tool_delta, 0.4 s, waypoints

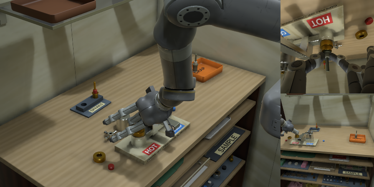R 1 749 1089, -39 76 51, -84 -7 -53, 8, tips 0 -17 175, 30 112 168, 0 15 177, -30 111 167. Camera 860, 0 51 86, 100 0 0

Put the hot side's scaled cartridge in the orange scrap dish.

R488501484500500500492t500532482i500488507m500452467r500487508
